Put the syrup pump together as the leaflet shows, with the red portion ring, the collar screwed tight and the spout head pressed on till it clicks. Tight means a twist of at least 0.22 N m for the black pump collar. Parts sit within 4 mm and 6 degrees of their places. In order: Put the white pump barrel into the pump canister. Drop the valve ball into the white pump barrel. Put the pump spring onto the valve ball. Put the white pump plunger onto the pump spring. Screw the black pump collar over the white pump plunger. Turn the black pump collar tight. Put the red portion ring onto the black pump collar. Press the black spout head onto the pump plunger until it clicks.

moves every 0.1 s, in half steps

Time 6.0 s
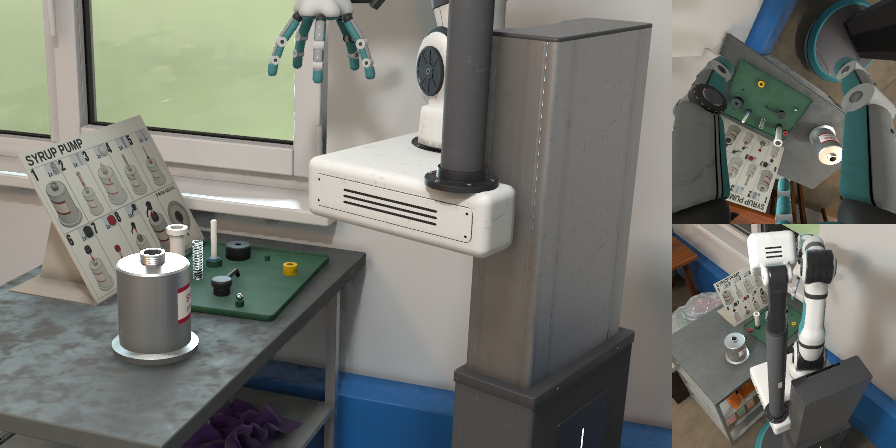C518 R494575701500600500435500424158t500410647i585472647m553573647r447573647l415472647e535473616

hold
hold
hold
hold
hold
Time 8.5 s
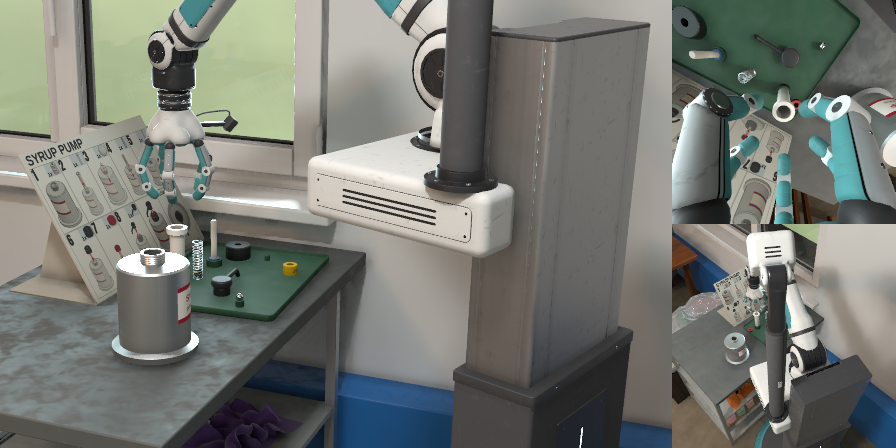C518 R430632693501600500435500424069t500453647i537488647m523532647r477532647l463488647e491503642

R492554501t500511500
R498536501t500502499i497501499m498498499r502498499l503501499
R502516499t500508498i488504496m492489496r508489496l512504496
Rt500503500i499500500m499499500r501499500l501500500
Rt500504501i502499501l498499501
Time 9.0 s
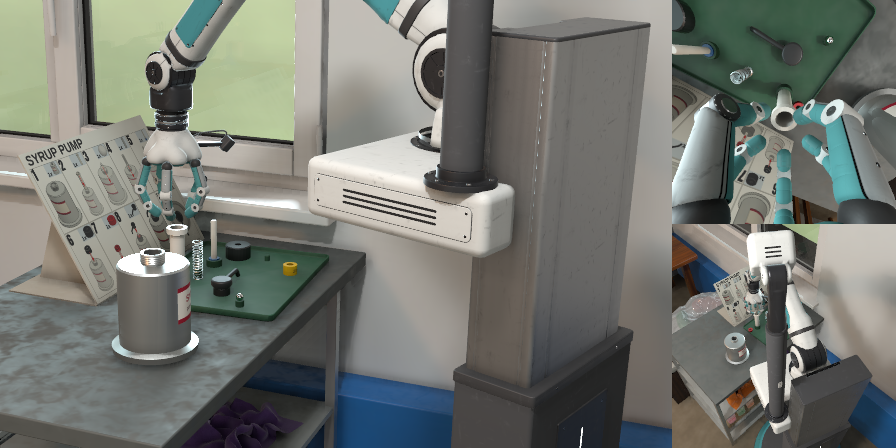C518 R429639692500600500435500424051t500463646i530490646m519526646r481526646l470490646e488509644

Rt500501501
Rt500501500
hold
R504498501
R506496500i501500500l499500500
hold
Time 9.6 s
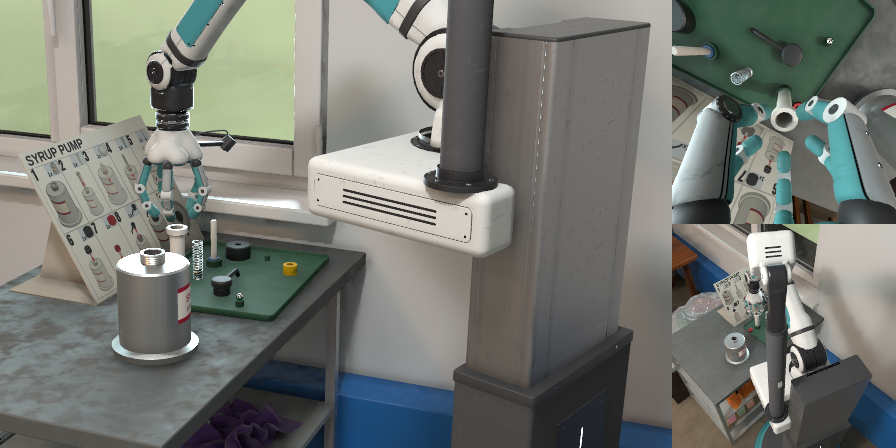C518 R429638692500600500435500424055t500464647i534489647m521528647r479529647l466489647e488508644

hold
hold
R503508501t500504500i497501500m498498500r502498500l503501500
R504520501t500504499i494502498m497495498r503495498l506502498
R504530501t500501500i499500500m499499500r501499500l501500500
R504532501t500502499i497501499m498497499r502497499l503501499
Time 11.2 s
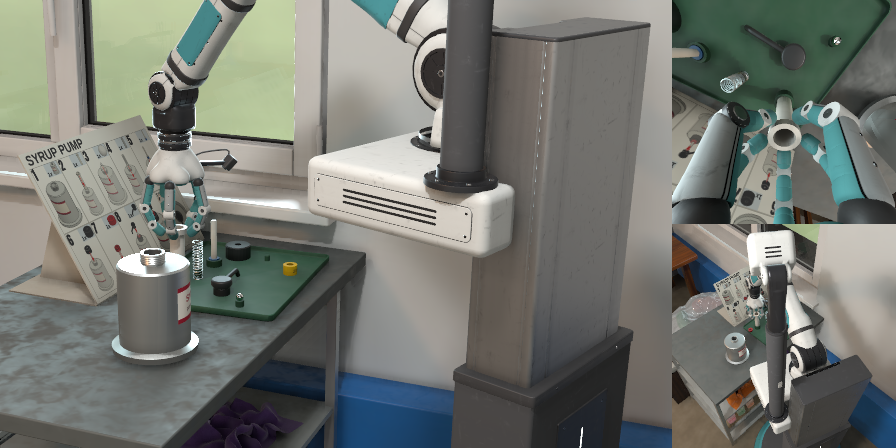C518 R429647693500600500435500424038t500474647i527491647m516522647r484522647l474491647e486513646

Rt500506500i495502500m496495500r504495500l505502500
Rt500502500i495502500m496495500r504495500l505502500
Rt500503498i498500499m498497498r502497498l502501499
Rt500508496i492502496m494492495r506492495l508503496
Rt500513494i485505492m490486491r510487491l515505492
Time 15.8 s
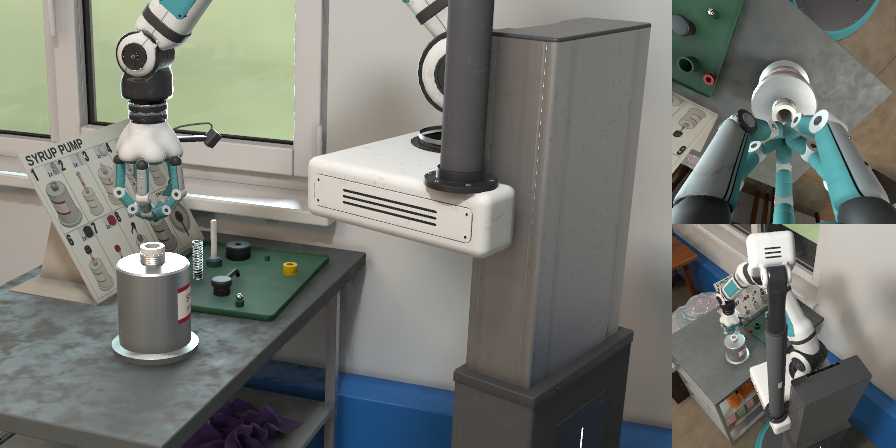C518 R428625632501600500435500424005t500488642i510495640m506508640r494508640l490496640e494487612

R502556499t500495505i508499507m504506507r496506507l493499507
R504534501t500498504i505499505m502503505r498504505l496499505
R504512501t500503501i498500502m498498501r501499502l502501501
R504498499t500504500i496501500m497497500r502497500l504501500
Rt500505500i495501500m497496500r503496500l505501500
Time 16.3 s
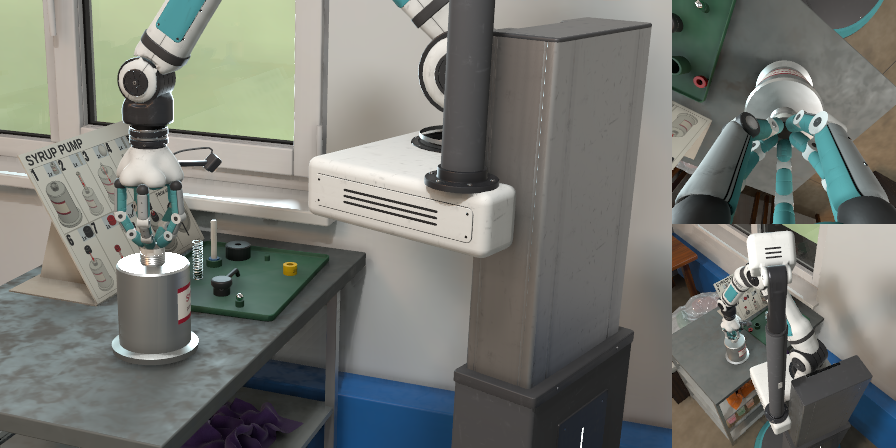C518 R428633632500600500435500424013t500486646i516495647m508511647r491512647l486496647e490491614

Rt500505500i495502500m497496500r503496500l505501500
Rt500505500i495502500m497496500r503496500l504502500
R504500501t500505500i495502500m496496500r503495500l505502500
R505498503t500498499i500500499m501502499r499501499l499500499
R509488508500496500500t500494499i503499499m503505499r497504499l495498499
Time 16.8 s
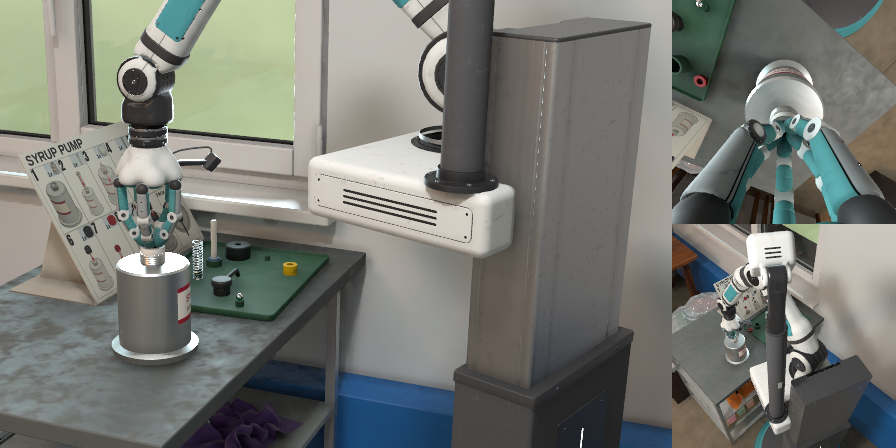C518 R428633632500600500435500424005t500490648i512496648m507509648r494509648l489497648e490491614

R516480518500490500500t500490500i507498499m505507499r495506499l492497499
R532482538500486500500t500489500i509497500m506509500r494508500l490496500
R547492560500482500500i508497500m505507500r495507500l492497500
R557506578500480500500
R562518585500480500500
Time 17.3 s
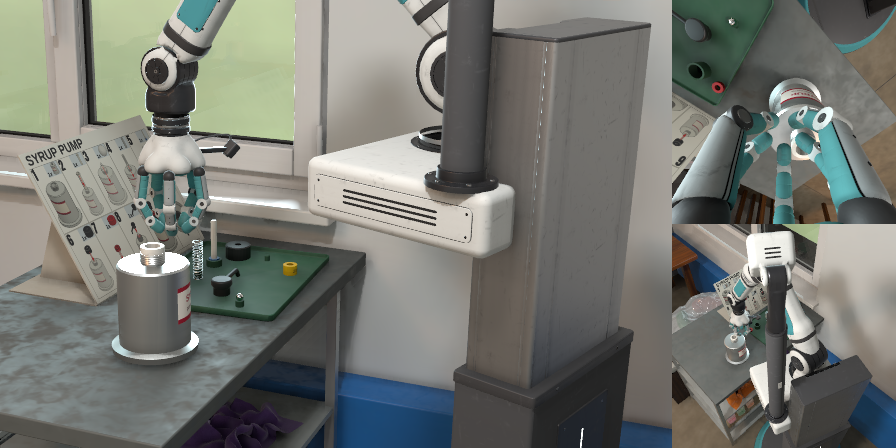C518 R437631645500600500446500416030t500477647i522493647m513518647r487519646l478493646e495488619

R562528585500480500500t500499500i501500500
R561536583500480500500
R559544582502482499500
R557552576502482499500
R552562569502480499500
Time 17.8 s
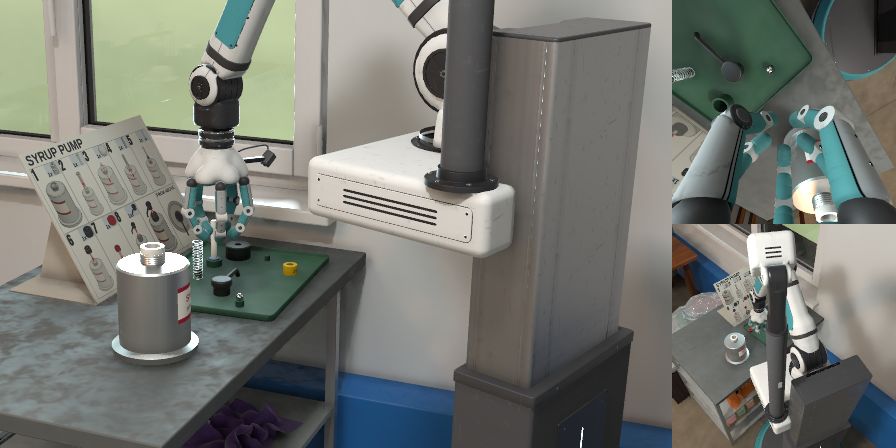C518 R451640665500600499460499408032t500476647i523493647m514519647r486519647l478493646e497494634

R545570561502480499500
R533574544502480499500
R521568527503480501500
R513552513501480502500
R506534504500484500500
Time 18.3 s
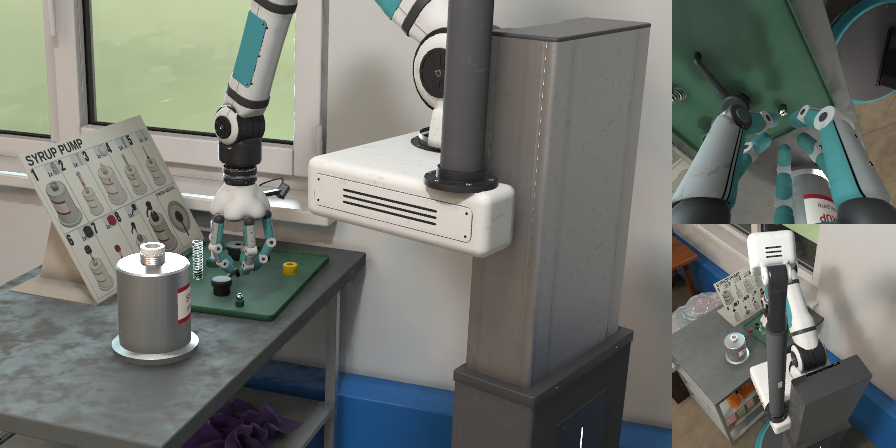C518 R460660678500600499481499402032t500476647i523493647m514519647r486519647l478493646e493506647

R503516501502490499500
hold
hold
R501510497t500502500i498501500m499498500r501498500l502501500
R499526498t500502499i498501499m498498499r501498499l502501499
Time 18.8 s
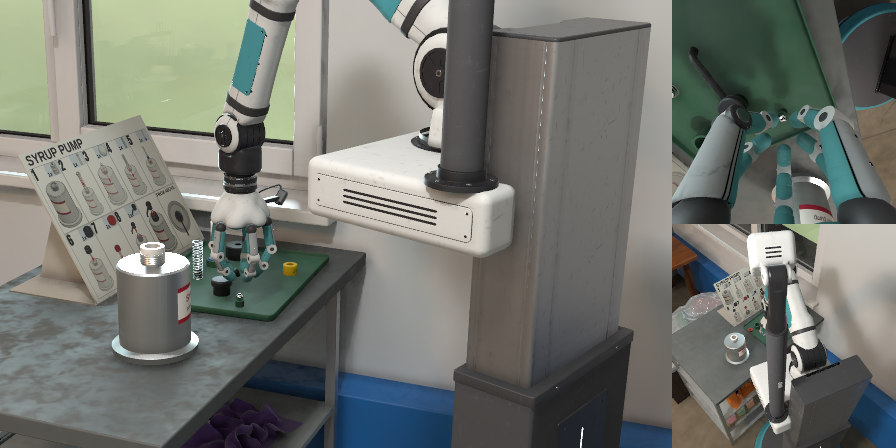C518 R460663678501600500485500401031t500476647i522493647m514519647r486519647l478493647e492509648

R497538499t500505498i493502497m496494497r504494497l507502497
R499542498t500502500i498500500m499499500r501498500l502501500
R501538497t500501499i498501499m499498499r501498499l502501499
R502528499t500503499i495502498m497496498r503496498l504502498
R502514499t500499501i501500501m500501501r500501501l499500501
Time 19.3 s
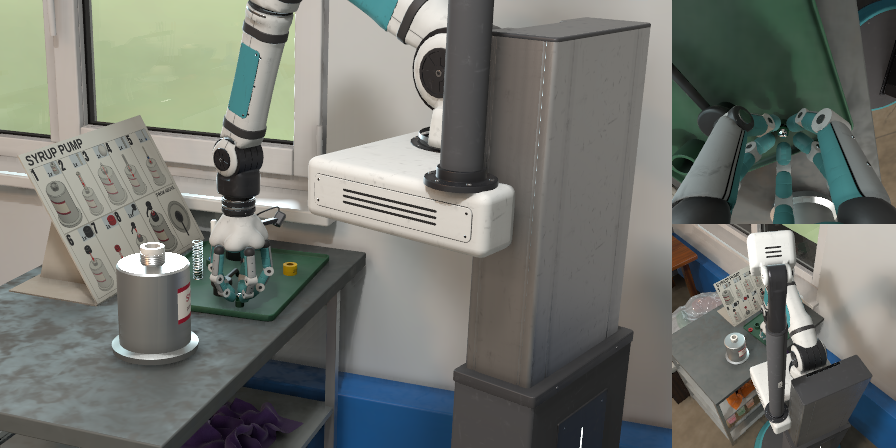C518 R459674678501600500485500401021t500480645i517495645m511515645r489515645l483495645e488517651

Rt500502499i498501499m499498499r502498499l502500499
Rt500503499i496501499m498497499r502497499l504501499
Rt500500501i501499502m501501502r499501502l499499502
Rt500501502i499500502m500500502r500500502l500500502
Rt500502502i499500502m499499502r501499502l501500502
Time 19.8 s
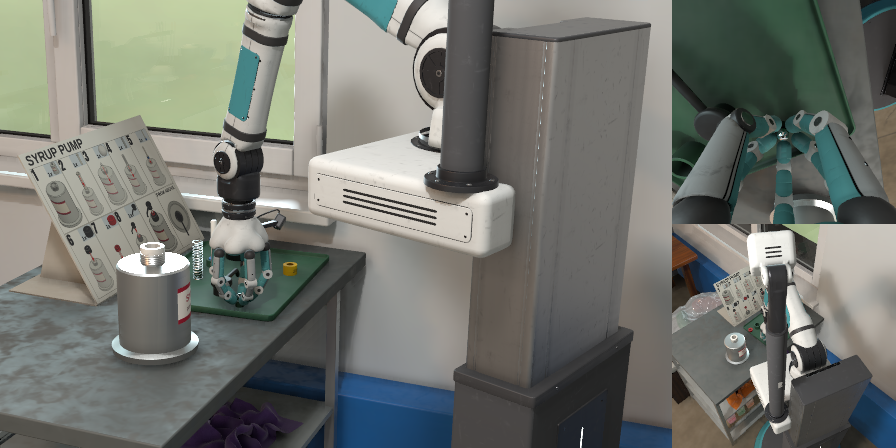C518 R459674678501600500485500401020t500482646i516495646m510514646r490514646l483494646e488517651

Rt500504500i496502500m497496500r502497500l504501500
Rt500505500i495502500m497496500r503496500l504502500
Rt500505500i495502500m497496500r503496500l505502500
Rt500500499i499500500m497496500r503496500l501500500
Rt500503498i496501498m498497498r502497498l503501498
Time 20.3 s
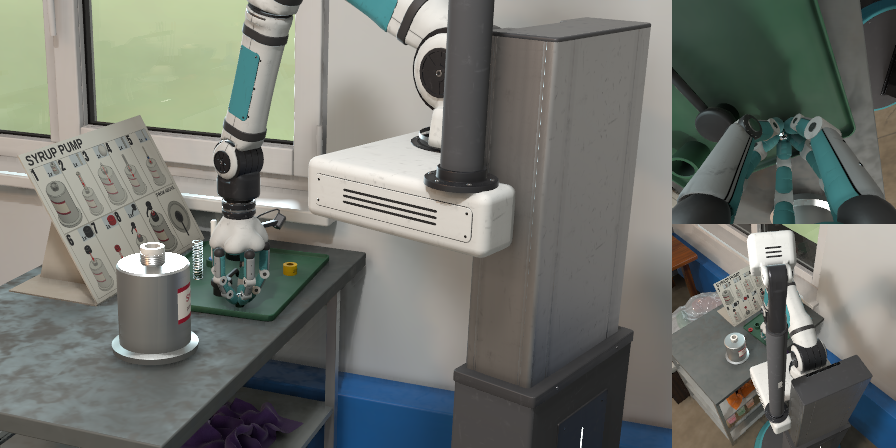C518 R459674678500600500485500401011t500486647i513496648m508510648r492511648l486496648e488517651

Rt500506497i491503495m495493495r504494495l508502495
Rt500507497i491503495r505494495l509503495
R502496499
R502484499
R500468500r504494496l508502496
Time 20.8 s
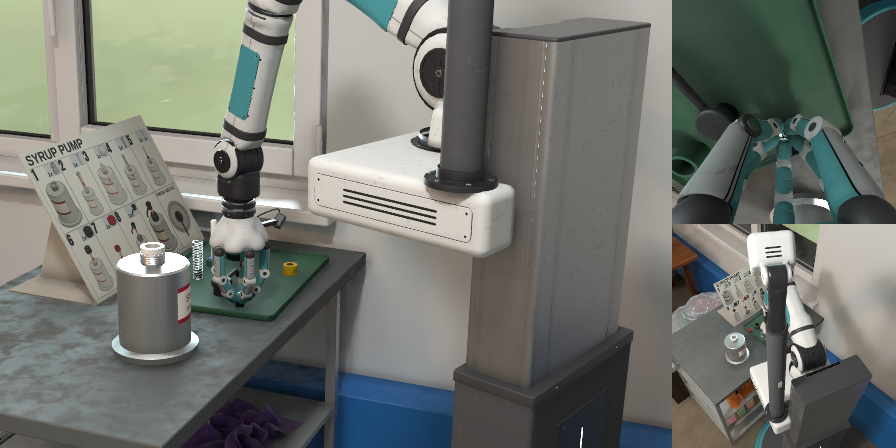C518 R459673678501600500485500401009t500486647i512496647m507510647r493510646l487496647e488516651

R498446494
R493430485
R482418472
R473414458
R468418449
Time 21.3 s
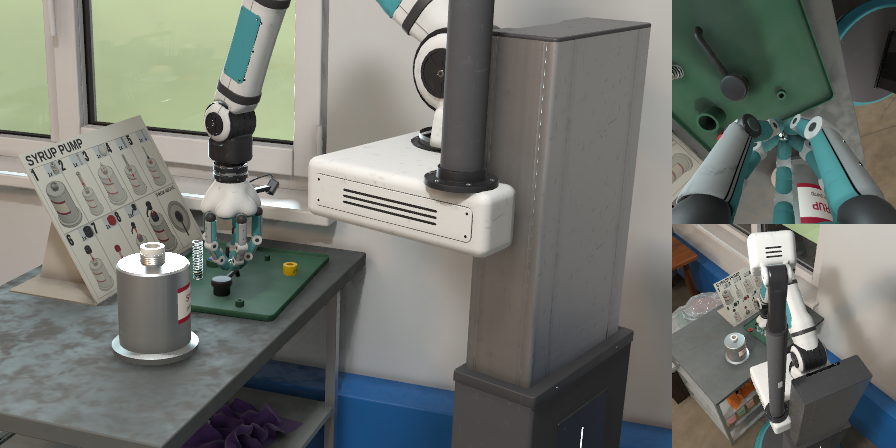C518 R455654672500600500485501401009t500486647i512496647m507510647r492510646l487496647e492502641

R462424443
R458428438
R457432434
R456438430
R453444427
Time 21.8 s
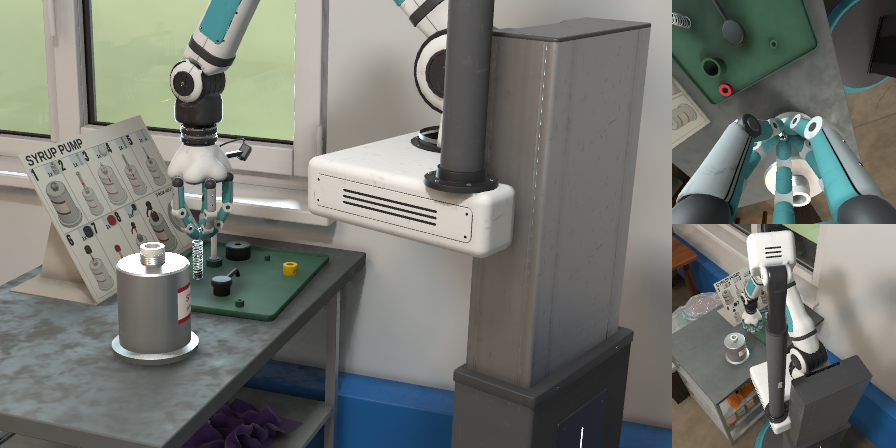C518 R444635655501600501485501401009t500486647i512496647m507510647r492510646l487496647e496490625

R450448426
R451454428
R455464433
R462476443
R474490460
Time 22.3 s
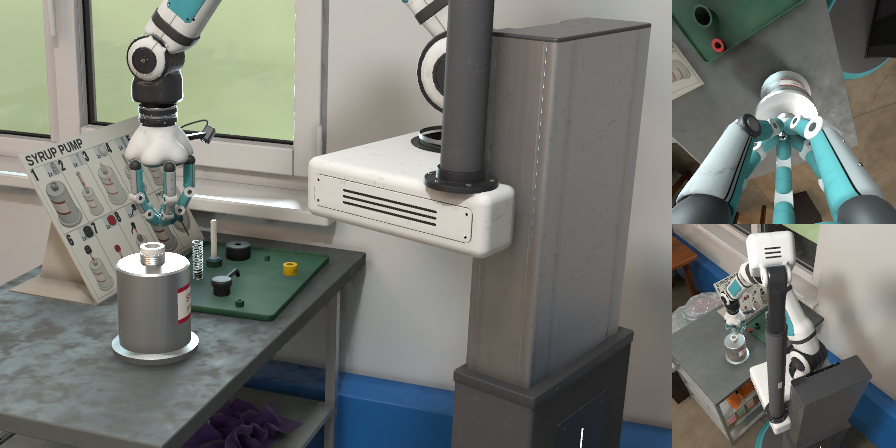C518 R431625636501600501485501401009t500486647i512496647m507510647r492510646l487496647e496487614

R485502475
R496504487
hold
hold
hold
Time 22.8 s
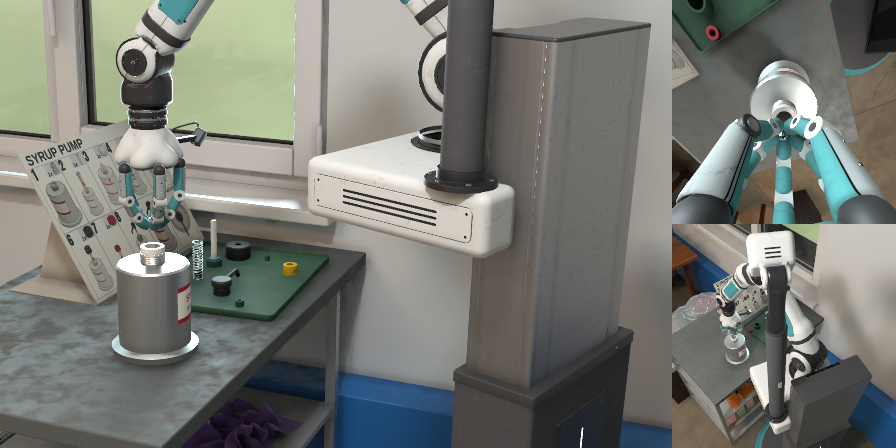C518 R428625632501600500485500401009t500486647i512496647m507510647r492510646l487496647e494487612

R503512501
R504528499
R504532499
R504526499
R502514499i491502495m496493495
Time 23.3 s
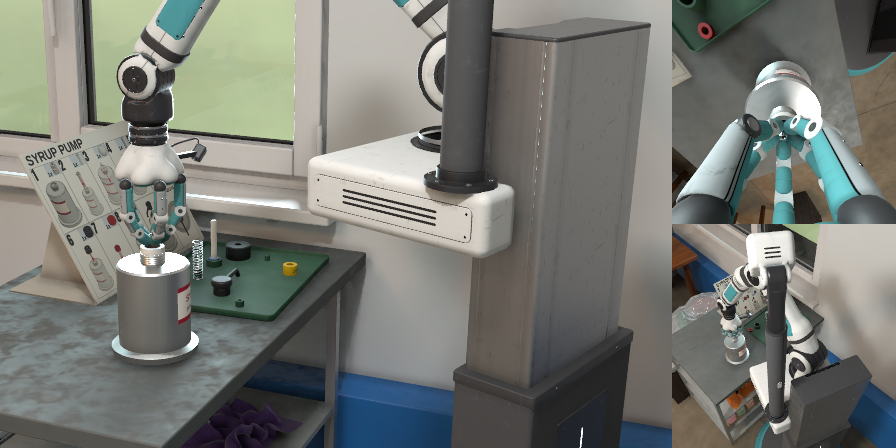C518 R429632632501600500485500401009t500486647i512496647m507510647r492510646l487496647e491490613

hold
hold
hold
Rt500503499i496501498m498497498r502497498l504501498
Rt500499500i499500500m500500501r500499500l501500500
Ri501500500m500501500r500501500l499500500
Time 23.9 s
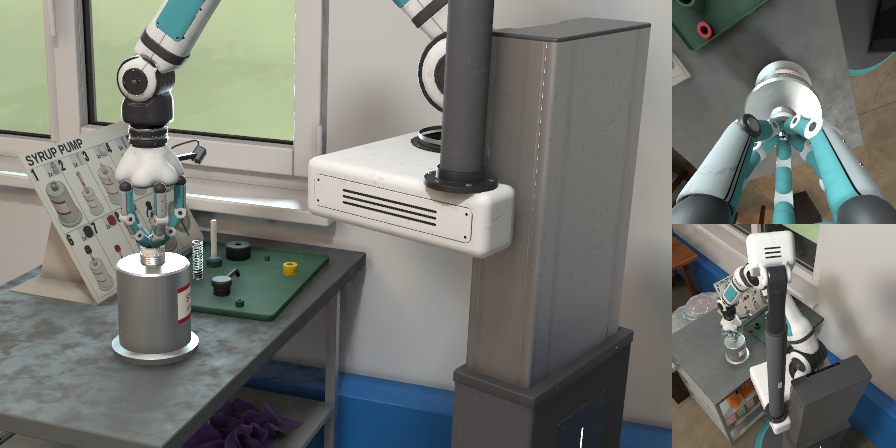C518 R428632632501600500485500401011t500486647i512496647m508510647r492510647l487496647e490491613

Rr500501500
Rt500499499i501500499m501501499r499501499l499500499
Rt500499500l499499500
Rt500495500i505498500m503504500r497504500l495498500
Rt500494500i507497500m504506500r496506500l494498500
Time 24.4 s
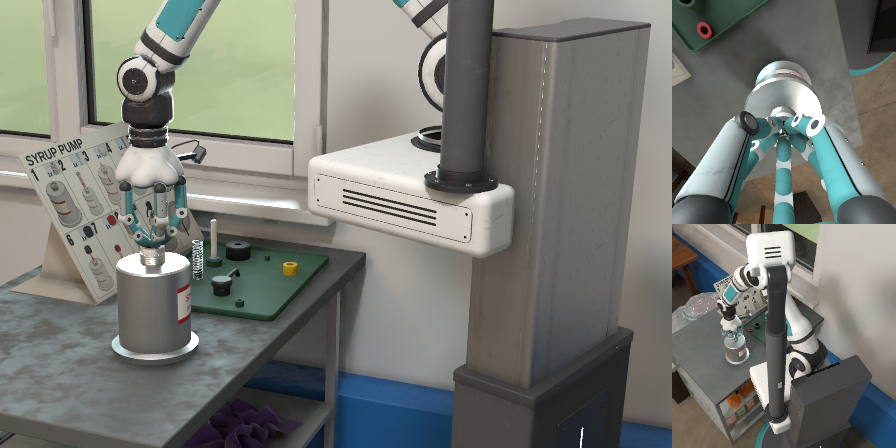C518 R428632632501600500485500401016t500483647i515495647m509512646r491512646l484495647e490491613

Ri506498500m504505500
hold
Rl499500500
hold
R504492505t500497500i503499500m502503500r498503500l497499500
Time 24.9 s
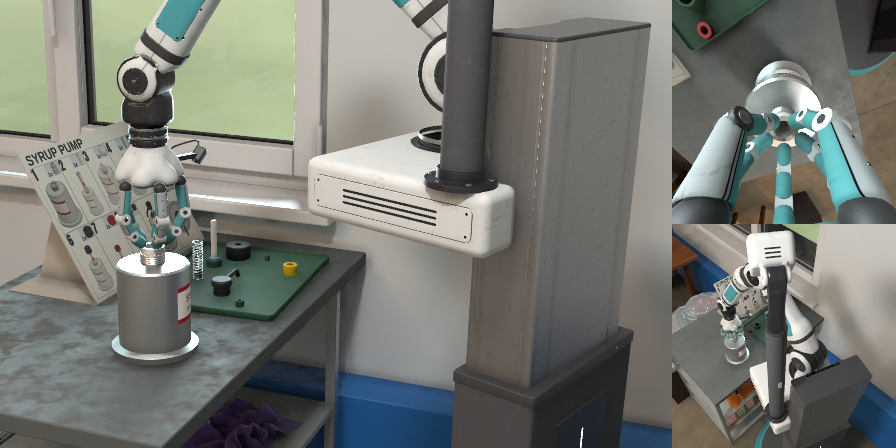C518 R428632632501600500485500401027t500478647i520493647m513517646r487517646l479493647e490491613

R504482511500498500500t500495500i505498500m503505500r497504500l495498500
R506476530
R508480554500496500500
R511486577500496500500t500499500
R514494592500496500500i501500500
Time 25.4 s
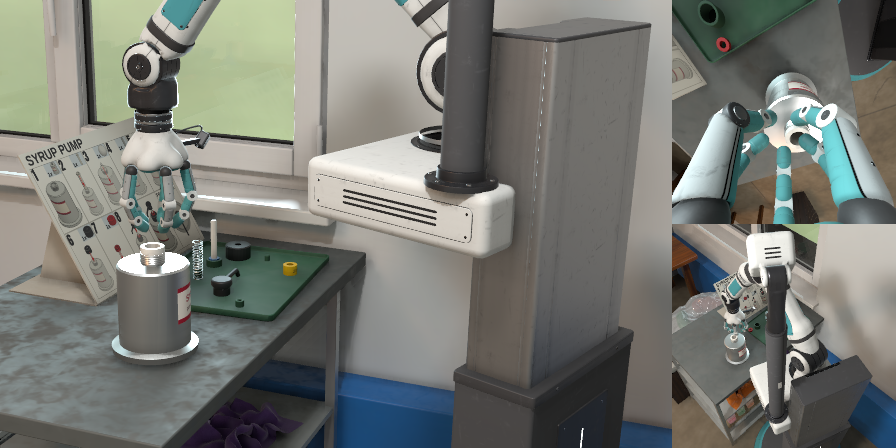C518 R430628643501600500487500401037t500473647i525492647m515522646r484521646l475492647e493490618

R513500603501496502500
R514508605500496500500
R513510603500494500500
R514514601
R514516601503496501500
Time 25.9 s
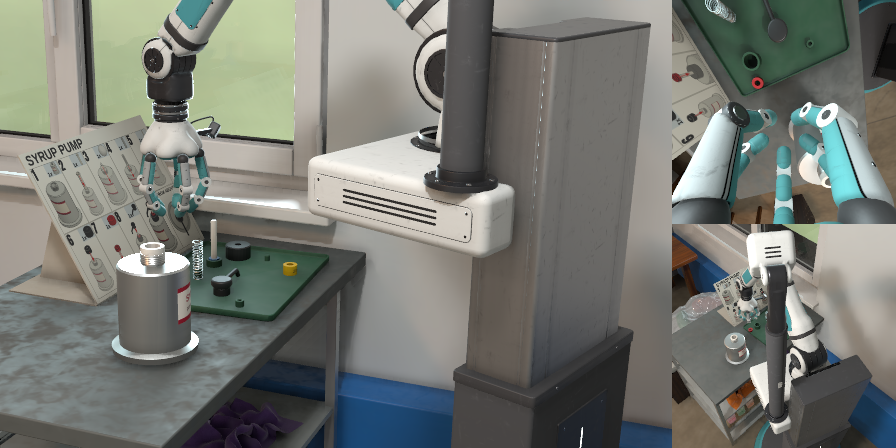C518 R432631671500600499492499400037t500473647i526492647m516522646r484521646l475492647e492496632

R513520603503496501500
R513524601502496499500
R514528599500496500500
R513532597501496502500
R514540594503496501500
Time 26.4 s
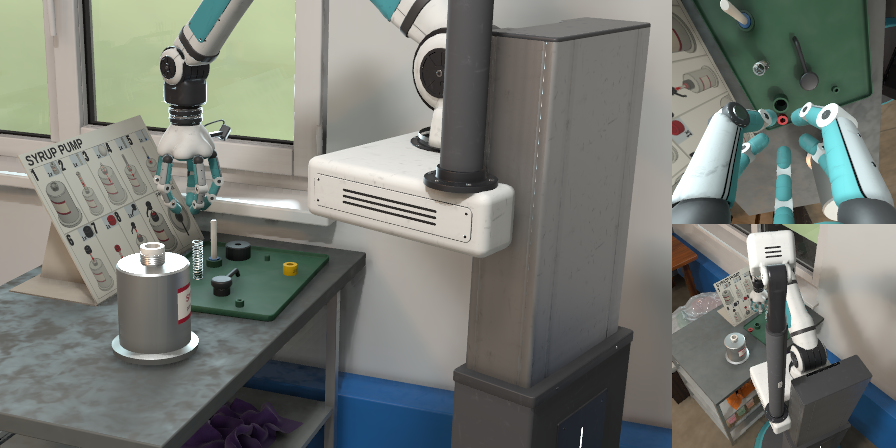C518 R434638699500600499496499400037t500473647i526492647m516522646r484521646l475492647e491508647

R513546582502496499500
R509548565502496499500
R506544542503496501500
R503534522501494502500
R503520508
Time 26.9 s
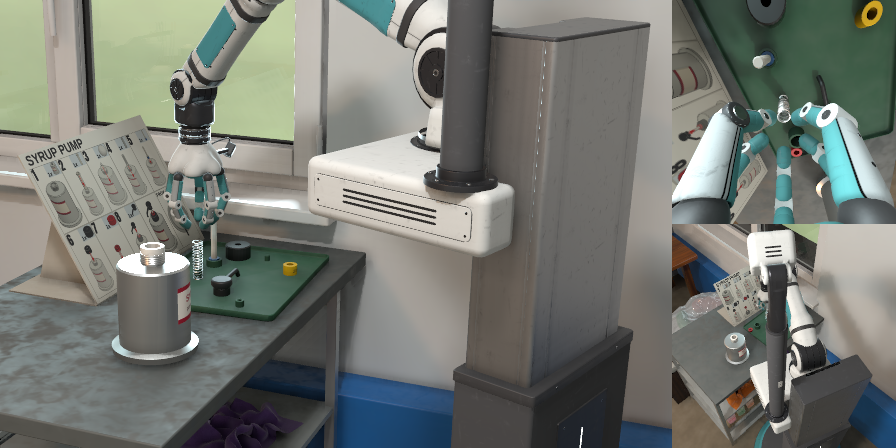C518 R436650714500600499500499400037t500473647i526492647m516522646r484521646l475492647e490523657

R503508501
hold
hold
R503510497t500502500i498501500m499499500r501499500l502501500
R503524497i498501499l502501499
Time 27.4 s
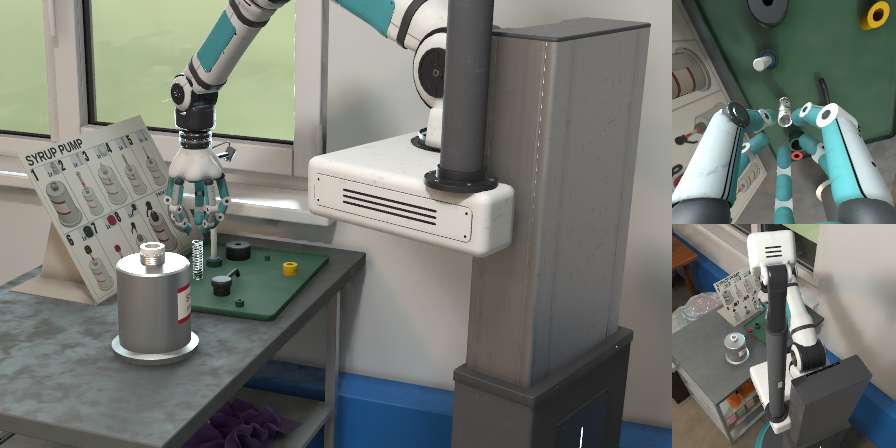C518 R436652714500600500501500400037t500474647i525492647m515522646r484521646l475492647e489524657

R503534497t500505498i493502497m496494498r504495498l507502497
R501536497t500501500i498500500m499498500r501499500l501501500
R503534497t500503499i497501499m498497499r502497499l503501499
R504524499t500499501i502499501m501501501r499501501l498499501
R502512499i501500501
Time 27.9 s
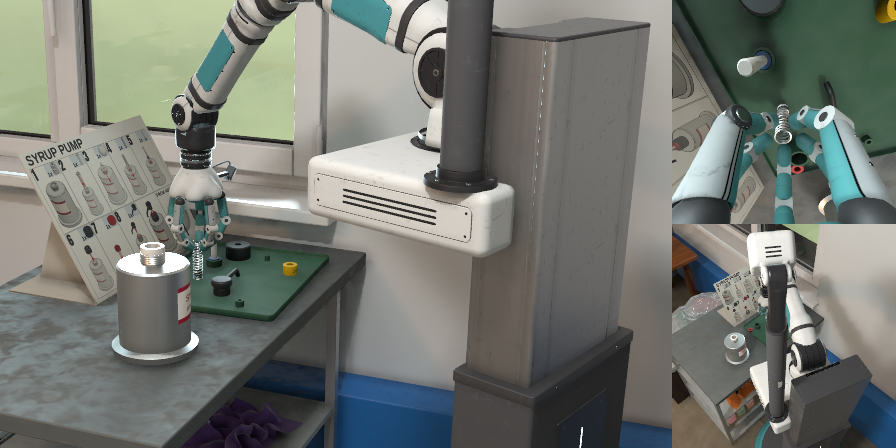C518 R436662714500600499501499400029t500477646i521493645m513518646r487518645l479493645e488530659

hold
Rl499500501
Rt500502500i499500500m499499500r500500501l500500501
Rt500505500i496501500m497496500r502497500l504501500
Rt500505500i495502500r503496500l505502500
Rt500505500i495502500m497496500r503496500l505502500
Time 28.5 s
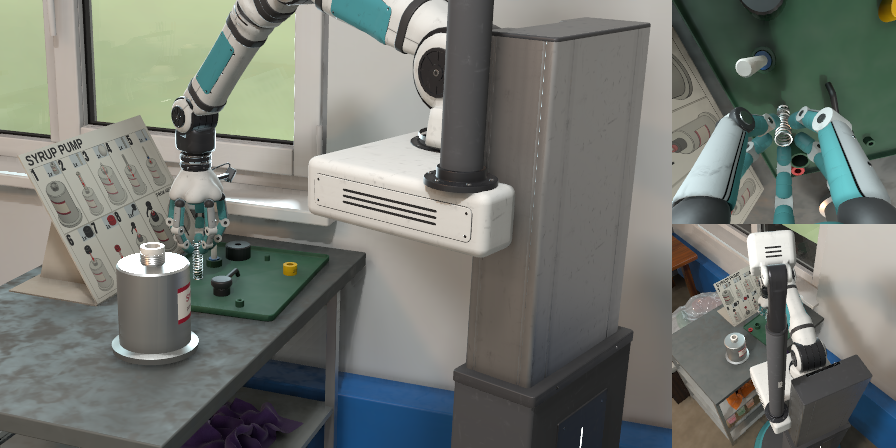C518 R436662714500600499501499400027t500479647i521493647m512517647r487518647l479493647e488530659

Rt500505500i495502500m497496500r503496500l505502500
Rt500505500i495502500m497496500r503496500l505502500
Rt500505500i495502500m497496500r503496500l505502500
Rt500501499i498500499m499498499r501498499l502501499
Rt500505496i493502495m495493495r504494495l507502495
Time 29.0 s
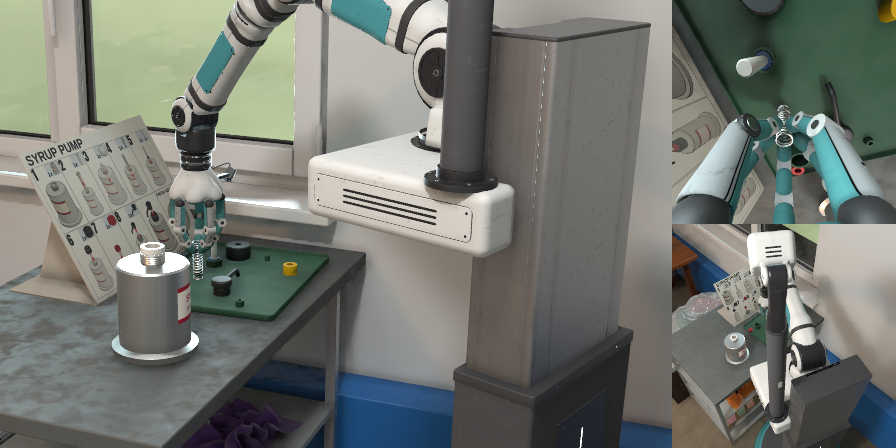C518 R436662714500600500501500400017t500484648i515495648m510514648r490514648l484495648e488530659

Rt500509494i488504492m492488492r508489492l513504492
R503496501t500512494i485505491m490486491r509487491l515505491
R503482501m491487491
R502464499
R503448497
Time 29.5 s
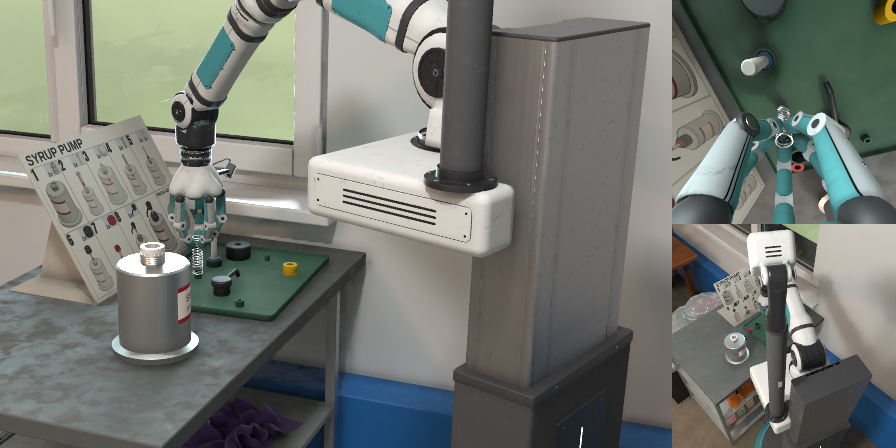C518 R436659714500600500501500400015t500485646i514495646m509513647r491513646l485495646e488528658

R501436491
R499422477
R496414457
R496418436
R495424422
